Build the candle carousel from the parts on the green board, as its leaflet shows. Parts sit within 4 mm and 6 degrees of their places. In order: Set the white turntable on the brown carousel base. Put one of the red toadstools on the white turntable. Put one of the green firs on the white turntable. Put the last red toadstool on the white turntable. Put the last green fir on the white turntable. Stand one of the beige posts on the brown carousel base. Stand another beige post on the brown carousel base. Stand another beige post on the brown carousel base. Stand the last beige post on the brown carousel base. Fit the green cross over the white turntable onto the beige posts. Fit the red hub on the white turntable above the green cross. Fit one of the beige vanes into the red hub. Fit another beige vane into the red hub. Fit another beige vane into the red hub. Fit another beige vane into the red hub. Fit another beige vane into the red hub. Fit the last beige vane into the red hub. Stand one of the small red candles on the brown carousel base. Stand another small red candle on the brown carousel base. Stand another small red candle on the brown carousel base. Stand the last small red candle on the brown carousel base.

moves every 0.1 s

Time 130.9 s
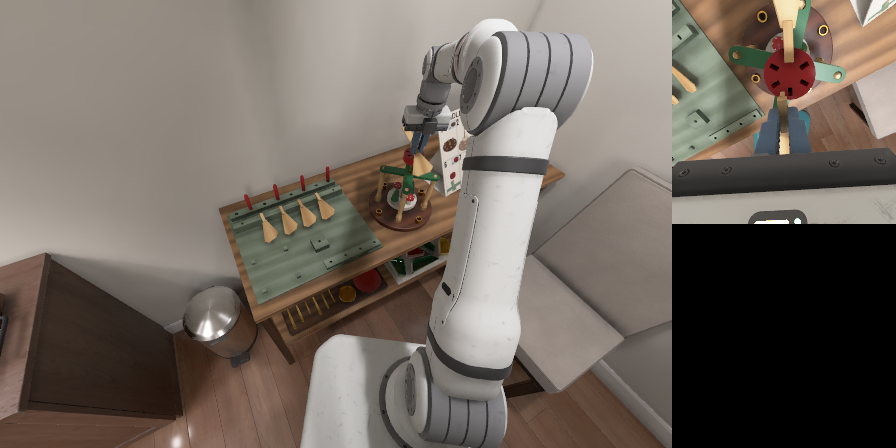C552 R559623411500600500600500502009e550535323

R509504499500502499500
R503504499
hold
hold
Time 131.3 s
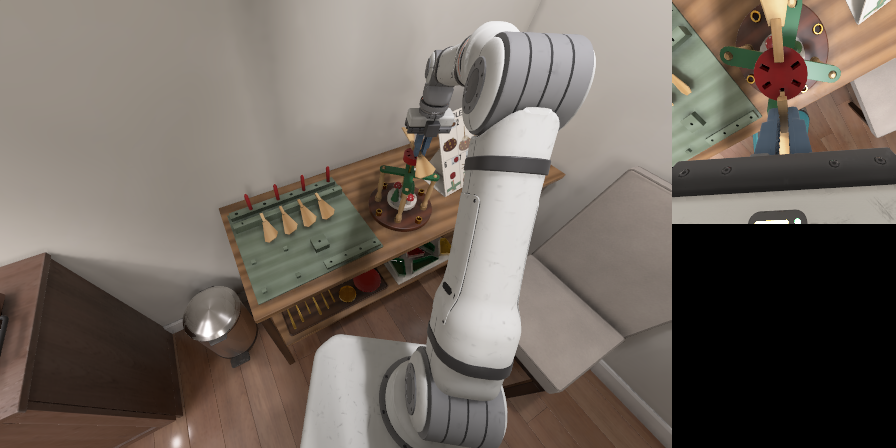C552 R561625410500600500600500501009e551536324

hold
R500500500
R500502500
R500504501
R500505500
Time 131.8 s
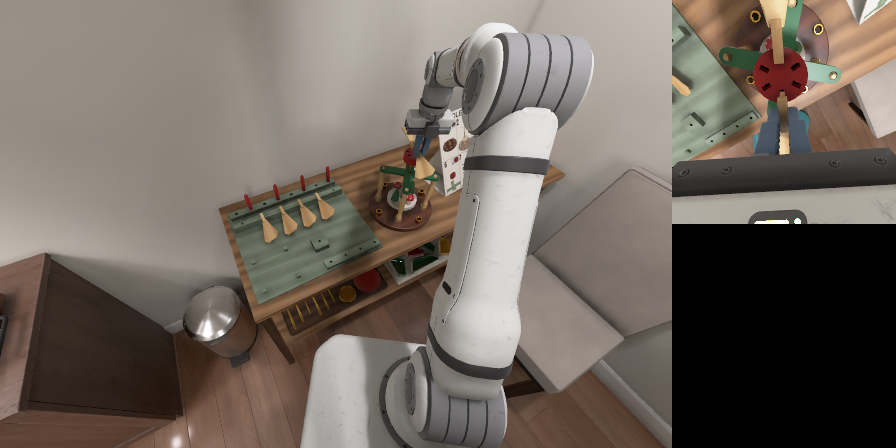C552 R561626411500600500600500501009e551536324

R500505500
R500504499
R500504499
R500504499
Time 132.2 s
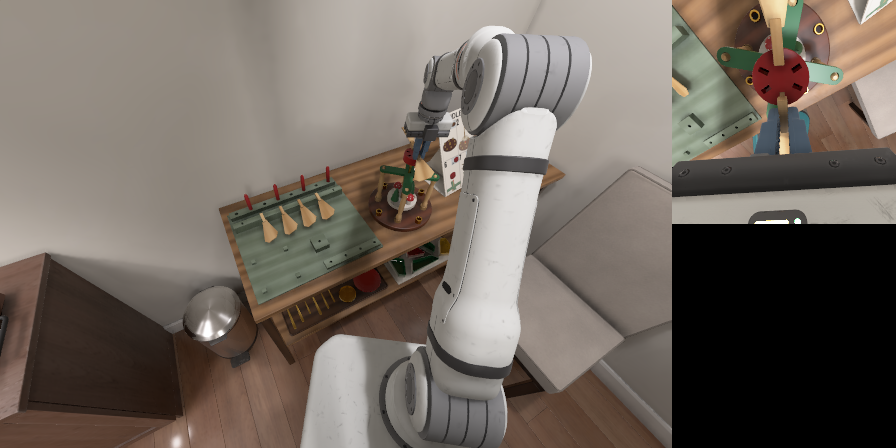C552 R561628410500600500600500501009e551536324

R500504500
R500504500
R500505500
R500505499
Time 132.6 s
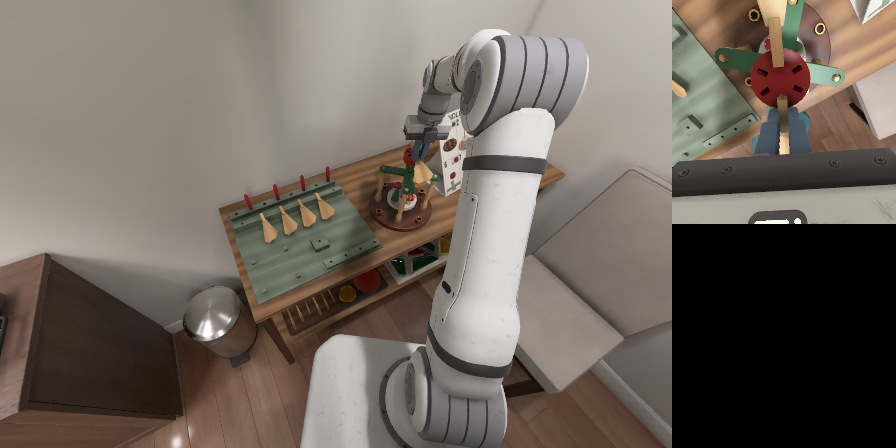C552 R561630411500600500600500501009e551537325

R500504499
hold
hold
hold
R500501500499500500510
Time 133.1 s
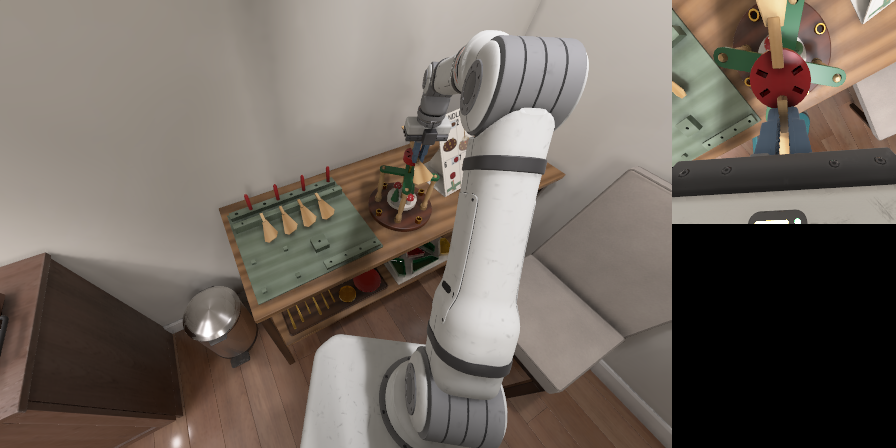C552 R561630410500600500600500501009e551537325

R500501500499500500507
hold
hold
R499495500500500500506
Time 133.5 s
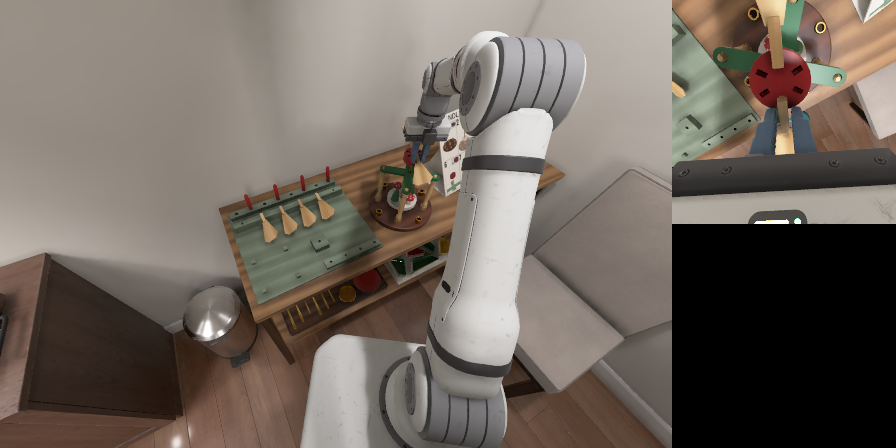C552 R561631410500600499600500501016e551537326

R498489500
R491486501500498500500
R479489502500496500500
R465499505501494500500
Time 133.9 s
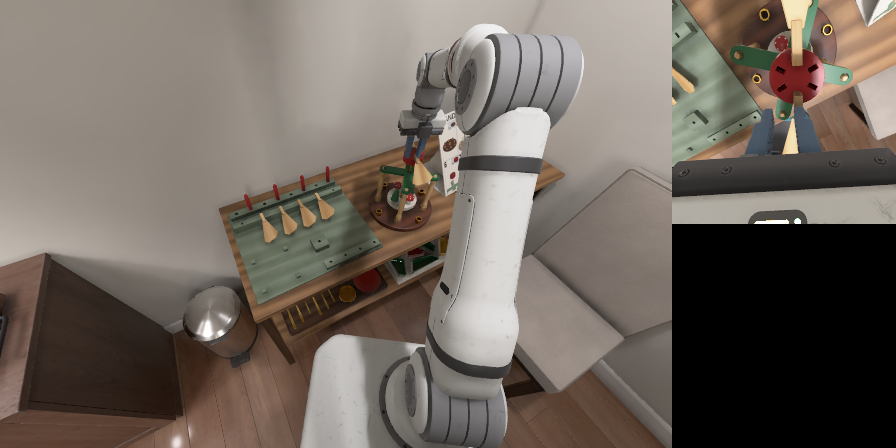C552 R555626411500600499600500504022e549536325

R454512506501492500500
R450524507500491500500
R451532508500491501500
R452537508501492501500
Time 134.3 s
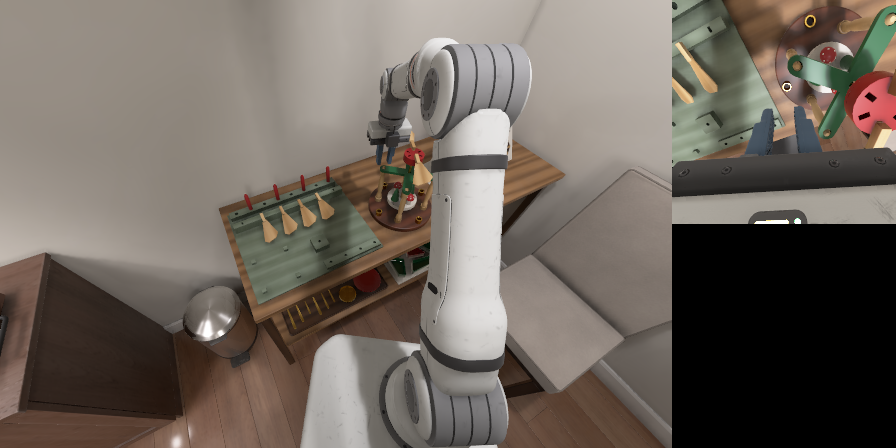C552 R534637414500600500599500517022e541540329

R452538507501492501500
R452537507501491500500
R452537508501491500500
R452537507502491501500
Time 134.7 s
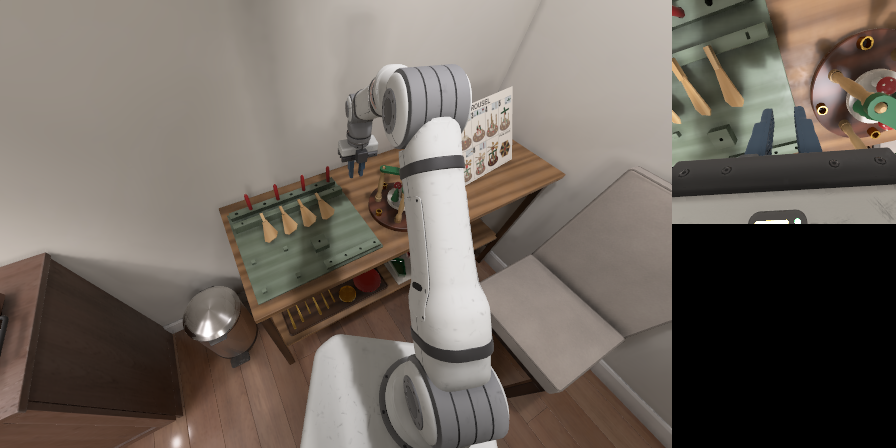C552 R514653417500600501596500529022e530548336

R452537506502492501500
R452537507502492501500
R453537507502492501500
R458534506502492501500
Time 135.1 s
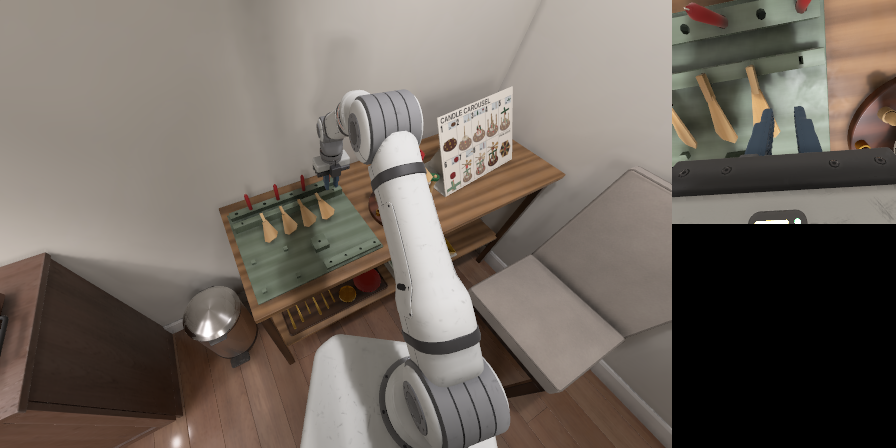C552 R494669420499600503591500541022e520559342

R466529505502494501500
R476523504502496501500
R485517502501497501500
R493511501
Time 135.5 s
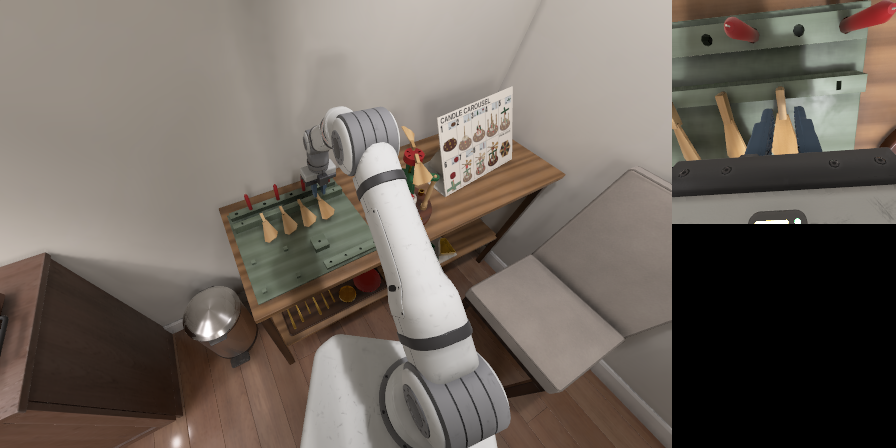C552 R485678421498600505589500546022e513568345

R498507500
R499503500
R500501500
hold
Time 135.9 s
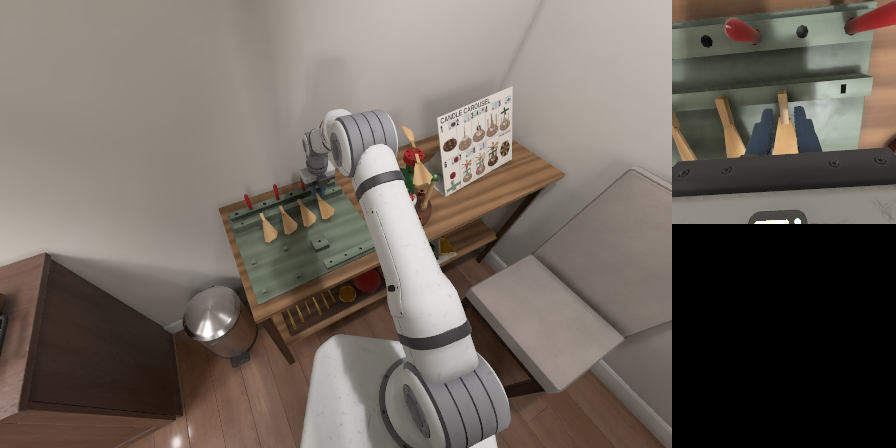C552 R484679422497600505589500546022e513569346

hold
hold
R500504500
R500508500
R500510501
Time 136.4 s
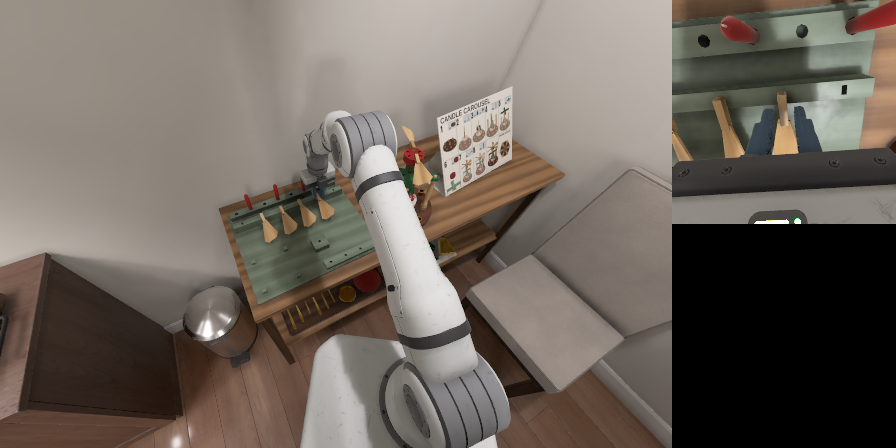C552 R484681422497600505589500546022e512571347

R500508501500500500494
R500505500
R500503500
hold
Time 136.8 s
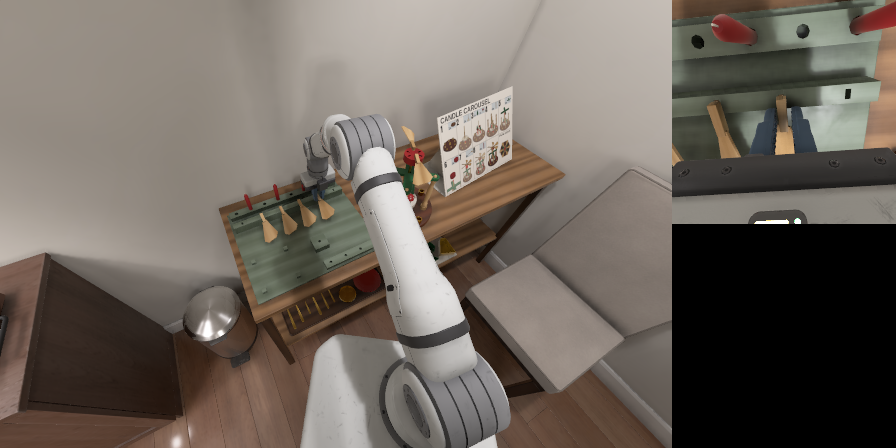C552 R484684422497600505589500546016e512572347

hold
R500500499500500500484
hold
hold
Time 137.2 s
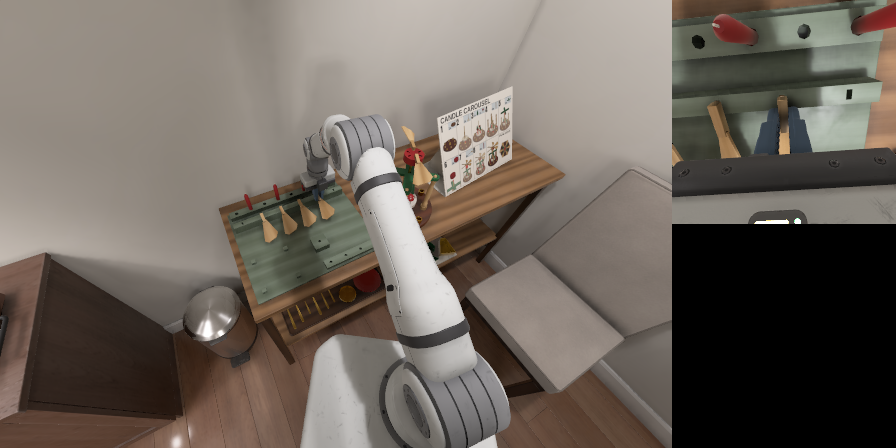C552 R484684422497600505589500546009e512572347

hold
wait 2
R500492500
R500484500
R500475500
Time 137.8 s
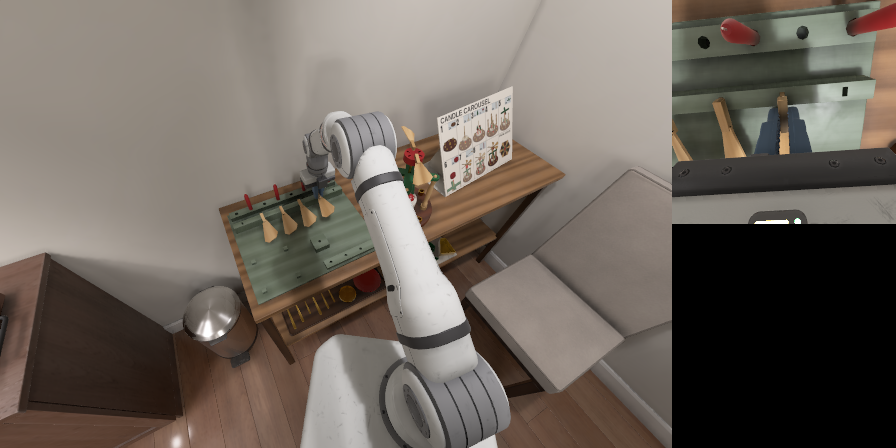C552 R484680422497600505589500546009e512571347

R502471500500499500500
R508467499500495499500
R517462498499489499500
R528457497498482498500
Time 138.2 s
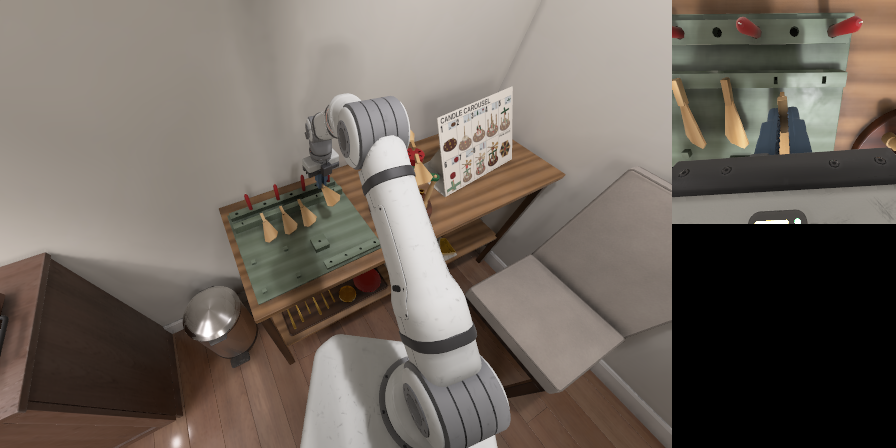C552 R489665421498600504583500556009e516562343

R536455496497477497500
R539454496497475497500
R540453496498475497500
R540454496498475497500
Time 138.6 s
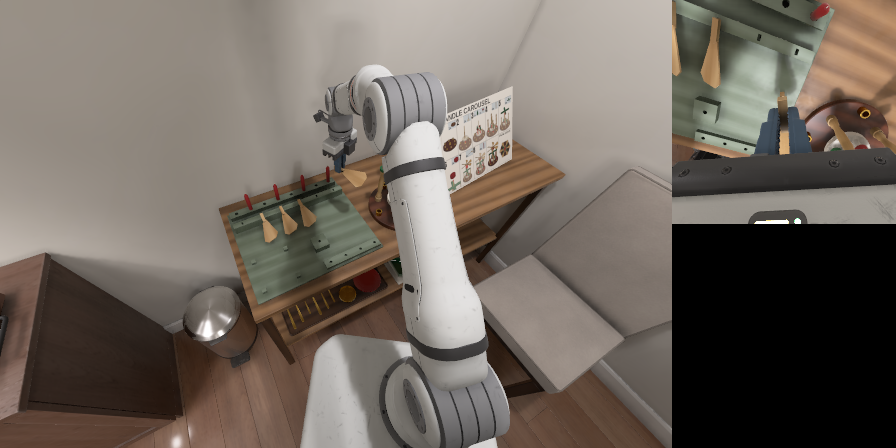C552 R506645420501600501558499582009e524551337

R541454497499474497500
R542456498499474497500
R544458497499473497500
R548463497499472498500
